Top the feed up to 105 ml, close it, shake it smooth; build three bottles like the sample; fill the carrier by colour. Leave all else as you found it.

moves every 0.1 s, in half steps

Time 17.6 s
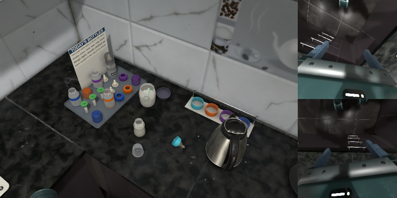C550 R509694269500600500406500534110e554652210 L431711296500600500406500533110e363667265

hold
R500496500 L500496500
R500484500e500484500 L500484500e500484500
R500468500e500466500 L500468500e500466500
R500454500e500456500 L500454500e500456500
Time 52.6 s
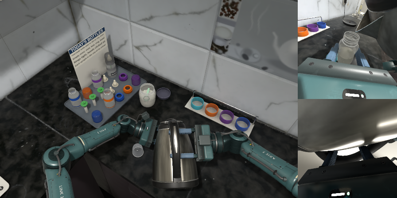C550 R512673347400500498502529404065e604652286 L520723378594526478477500403050e419686338

R500494497498500501540
R500494497498500501540
R500494497498500501540
R499494498498500501540
R499494498498500501540
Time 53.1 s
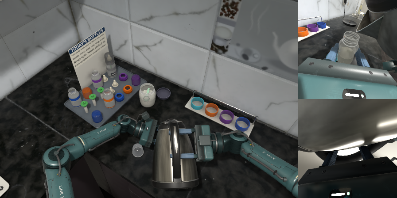C550 R512673347400500498502529404065e604652286 L520723378594526478477500403050e419686338

R499494498498500501540
R500494497498500501540
R500494497500500500540
R500494500498500501540
R500492503496500501540
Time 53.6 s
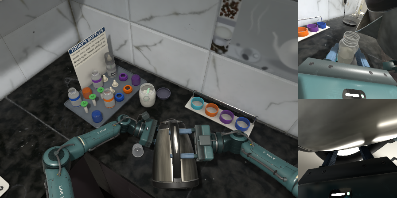C550 R513673347400500498502529404065e604652286 L520723378594526478477500403050e419686338

R498488504493500501540
R499484506493500501540
R501486504493500501540e491488502
R500490503494500502540
R498492501496500501540
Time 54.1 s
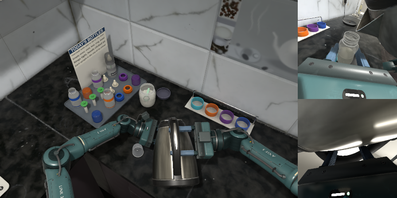C550 R512672349400500498502524403065e603650287 L520723378594526478477500403050e419686338

R499494498498500501540
R500494497498502501540
R500494497498500501540
R500494497498500501540
R499496498498500501540
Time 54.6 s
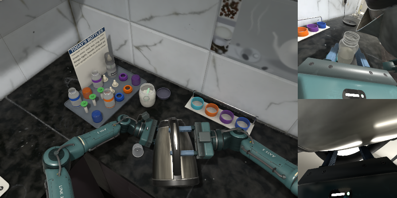C550 R512672348400500498502524403065e603651287 L520723378594526478477500403050e419686338

R499494498498500501540
R500494500498500501540
R499494498497500500540
R500494497497500500540
R500494497498500501540
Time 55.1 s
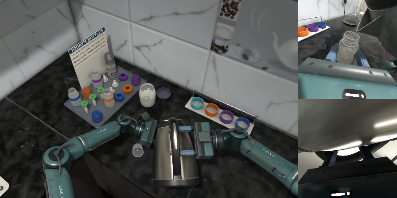C550 R512672349400500498502524403065e603650287 L520723378594526478477500403050e419686338

R502494499498500501540
R499494498498500501540
R499494498498500501540
R499494498498500501540
R499494498498500501540
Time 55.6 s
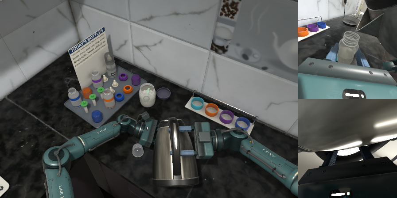C550 R512672349400500498502525403065e603651287 L520723378594526478477500403050e419686338

R500494497498500501540
R500494497497500502540
R502494499497500502540
R499494498497500500540
R499494498497500500540
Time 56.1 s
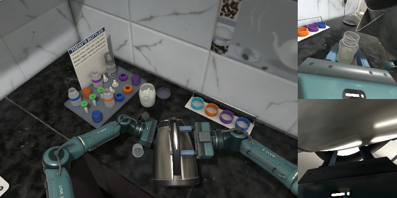C550 R512672349400500498502524403065e603651287 L520723378594526478477500403050e419686338

R499494498498500501540
R500494500498500501540
R500492503496500501540
R500490503493500501540
R498490504493500501540
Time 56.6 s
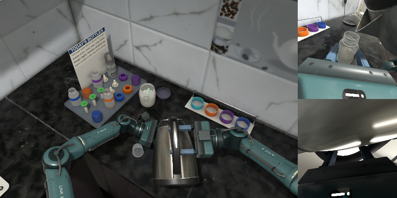C550 R512671349400500498502522402065e602651287 L520723378594526478477500403050e419686338

R498490504493500501540
R498490501496500501540
R500492497497500502540
R500494497498500501540
R500494497498500501540
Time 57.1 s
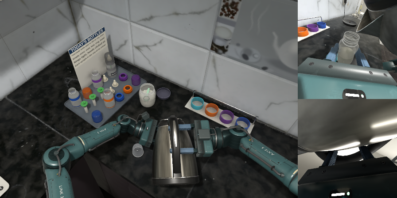C550 R512671350400500498502520402065e602650287 L520723378594526478477500403050e419686338

R500494500498500501540
R499494498498500501540
R499494498497500500540
R500494497497500500540
R500494497497500502540
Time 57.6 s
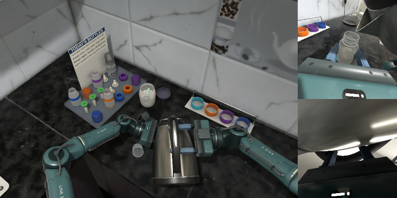C550 R512671350400500498502520402065e601650287 L520723378594526478477500403050e419686338

R500494497497500502540
R499494498498500501540
R500494500498500501540
R500494500498500501540
R500494497497500500540
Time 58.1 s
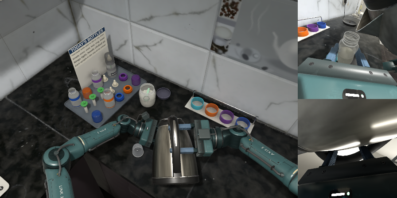C550 R512671350400500498502521402065e602651288 L520723378594526478477500403050e419686338

R500494497497500500540
R500494497498500501540
R499494498498500501540
R499494498497500502540
R499494498497500502540
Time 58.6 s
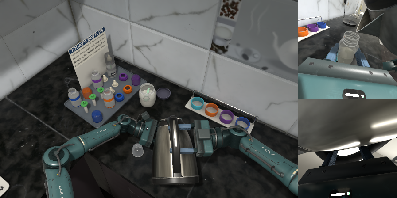C550 R512671350400500498502520402065e602650288 L520723378594526478477500403050e419686338

R500494497498500501540
R500494497497500500540
R500492500496500501540
R500490503494500502540
R499488506493500501540
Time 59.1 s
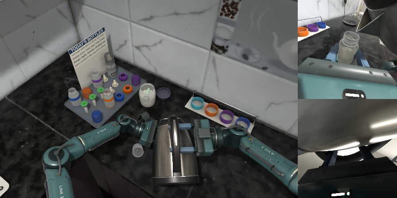C550 R512670351400499498502519402065e601651288 L520723378594526478477500403050e419686338

R499488506493500501540
R499490506493502501540
R500492503496502501540
R500494500497500500540
R500494497498500501540
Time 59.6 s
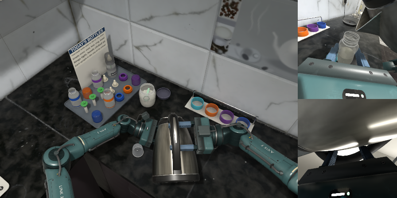C550 R512669352400500498502516401065e600650288 L520723378594526478477500403050e419686338

R500494497498500501540
R500494497497500502540
R499494498496500501540
R499494498497500500540
R499494498498500501540
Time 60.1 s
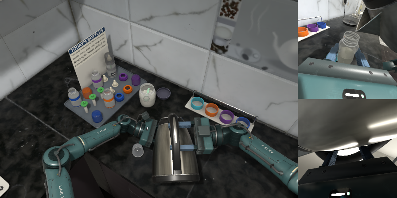C550 R512669352400500498502516401065e601650288 L520723378594526478477500403050e419686338

R500494497498500501540
R500494497497500502540
R500494497497500500540
R499494498497500500540
R499494498498500501540
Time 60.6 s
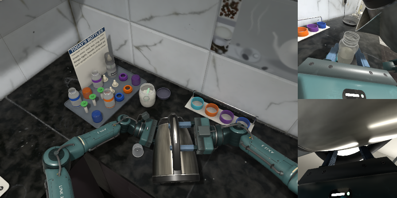C550 R512669352400500498502516401065e601650288 L520723378594526478477500403050e419686338

R499494498497500502540
R502494499497500502540
R500494497497500500540
R499494498497500500540
R499494498497500502540
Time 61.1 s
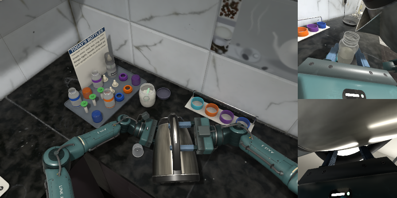C550 R512669352400500498502516401065e601650288 L520723378594526478477500403050e419686338

R499494498497500502540
R500492500496500501540e493490501
R500490503493500501540
R499488506493500501540
R499488506493500501540
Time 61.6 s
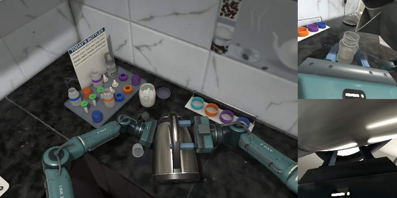C550 R512669353400500498502513401065e599649289 L520723378594526478477500403050e419686338

R500490503493500501540
R499492498496500501540
R499494498497500502540
R499494498498500501540
R499494498497500500540
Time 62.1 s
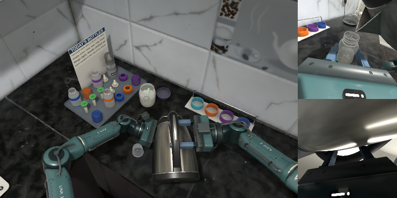C550 R512668353400500498502512401065e599649289 L520723378594526478477500403050e419686338

R500494497497500500540
R500494497497500502540
R502494499497500502540
R499494498496500501540
R499494498497500500540
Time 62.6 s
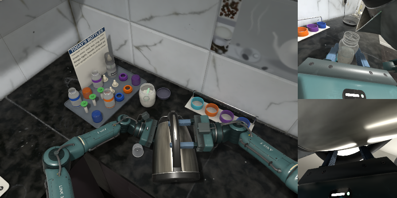C550 R512668353400500498502512401065e599649289 L520723378594526478477500403050e419686338

R499494498498500501540
R500494497498500501540
R500494497496500501540
R500494497496500501540
R499494498497500502540
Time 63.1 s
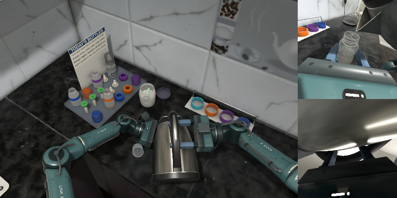C550 R512668353400500498502512401065e599649289 L520723378594526478477500403050e419686338

R499494498498500501540
R499494498497500500540
R500494497497500500540
R500494497497500502540
R502494499497500502540
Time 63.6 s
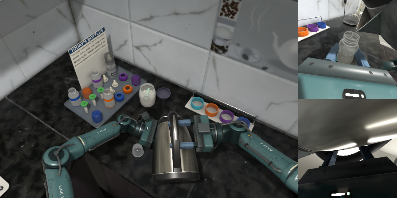C550 R512668353400500498502512401066e599649289 L520723378594526478477500403050e419686338

R500500490504500502540
R500510474516500500540
R501512472516500500540
R500502484506500501540
R499496496498500501540
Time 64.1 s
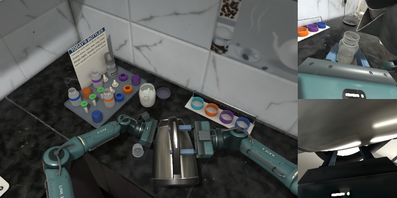C550 R512671349400500498502522403066e602650287 L520723378594526478477500403050e419686338

R499494498497500500540
R502496499497500500540
R500494497498500501540
R499494498497500502540
R499494498497500502540
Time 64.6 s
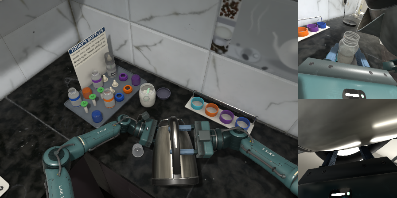C550 R512671349400500498502522402066e602650287 L520723378594526478477500403050e419686338

R499494498498500501540
R500494497498500501540
R500494497497500500540
R502494499497500500540
R500494500498500501540
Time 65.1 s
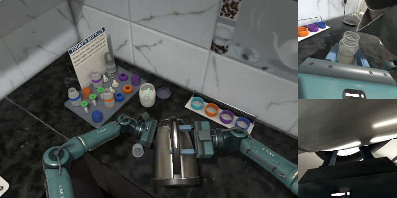C550 R512671349400500498502522402066e602650287 L520723378594526478477500403050e419686338

R499494498498500501540
R498494497498500501540
R499494498498500501540
R502494499498500501540
R502494499497500500540
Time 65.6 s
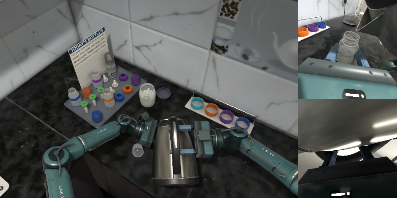C550 R512671349400500498502522403066e602650287 L520723378594526478477500403050e419686338

R500494497496500501540
R498494497497500502540
R499494498498500501540
R500494500498500501540
R500494497498500501540
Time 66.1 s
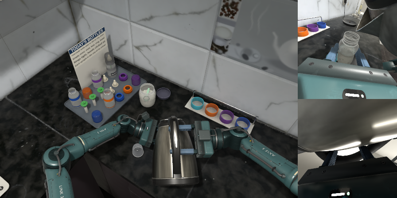C550 R512671349400500498502522402066e602650287 L520723378594526478477500403050e419686338

R500496497498500501540
R499494498498500501540
R499494498497500500540
R499494498497500500540
R500494497498500501540
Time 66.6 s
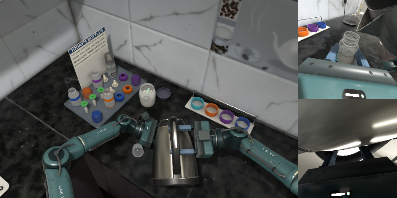C550 R512671349400500498502522402066e602650287 L520723378594526478477500403050e419686338

R500494497498500501540
R499494498497500502540
R499494498497500502540
R499494498498500501540
R502494499498500501540
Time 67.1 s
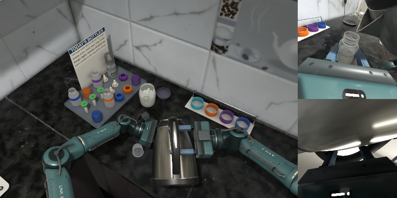C550 R512671349400500498502522402066e602651287 L520723378594526478477500403050e419686338

R502494499497500500540
R501492502496500501540
R499490506493500501540
R499488508490500500540
R499488508490500500540
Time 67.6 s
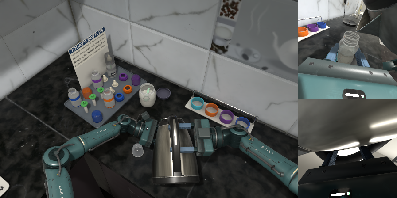C550 R512670351400500498502518402066e601650288 L520723378594526478477500403050e419686338

R501486507491500502540
R499488508491500502540
R499488506491500502540
R498492501494500502540
R499494498496500501540
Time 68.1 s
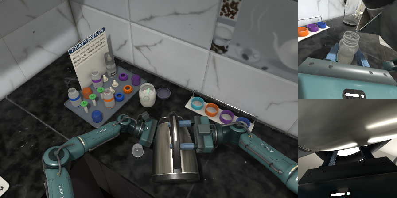C550 R512669353400500498502513401066e600650289 L520723378594526478477500403050e419686338

R500494497497500500540
R501500489506500501540e505496493
R500510474517500502540e516500488
R500512474517500502540
R500502484506500501540
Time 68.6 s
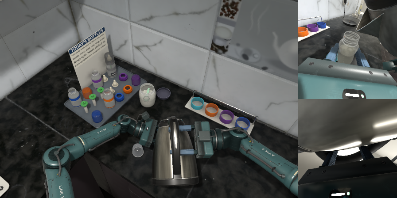C550 R512671349400499498502524403066e602650287 L520723378594526478477500403050e419686338

R501496494498500501540
R499494498497500500540
R499494498497500500540
R499494498498500501540
R500496497498500501540
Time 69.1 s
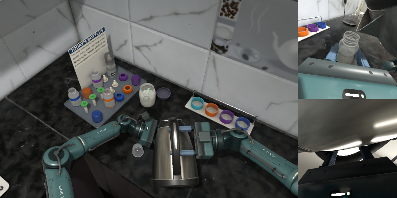C550 R512672349400500498502524403066e603650287 L520723378594526478477500403050e419686338

R500494497498500501540
R500494497497500500540
R499494498497500502540
R499494498498500501540
R499494498498500501540
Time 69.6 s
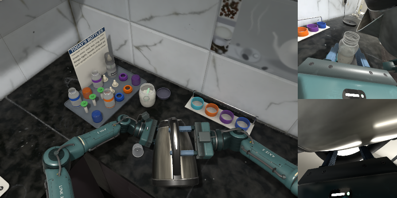C550 R512671349400500498502524403066e603651287 L520723378594526478477500403050e419686338

R499494498497500500540
R499494498497500500540
R502494499498500501540
R502494499498500501540
R500494497498500501540
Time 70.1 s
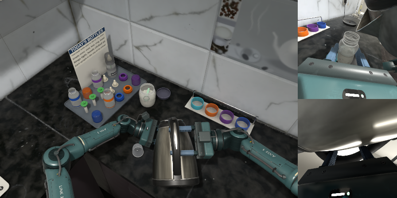C550 R513672349400500498502524403066e603650287 L520723378594526478477500403050e419686338

R499494498498500501540
R499494498497500502540
R499494498497500502540
R500494497498500501540
R500494497498500501540
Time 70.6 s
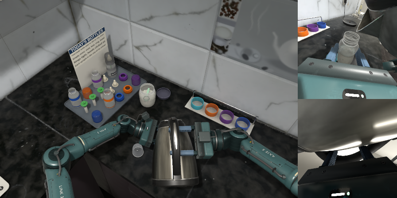C550 R512672349400500498502524403066e603651287 L520723378594526478477500403050e419686338

R500494497497500500540
R499494498497500500540
R499494498498500501540
R499494498498500501540
R502494499498500501540
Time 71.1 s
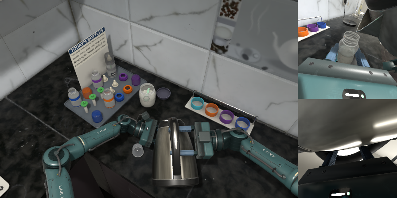C550 R512671349400500498502523403066e603651287 L520723378594526478477500403050e419686338

R502494499498500501540
R499494498498500501540
R499494498498500501540
R499494498498500501540
R500494497498500501540
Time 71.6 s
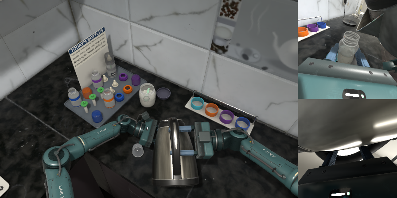C550 R512672349400500498502524403066e603651287 L520723378594526478477500403050e419686338

R500494497497500500540
R499494498497500500540
R498492504494500502540
R497486510490500503540
R498484514487500500540
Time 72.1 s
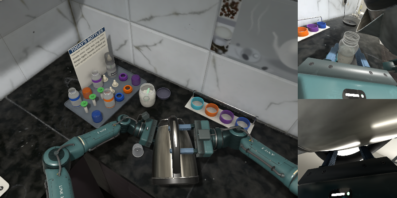C550 R512670350400500498502519402066e602651287 L520723378594526478477500403050e419686338

R498484514487500500540
R498484514487500500540
R497484512487500503540
R499486508491500502540
R500490503494500502540
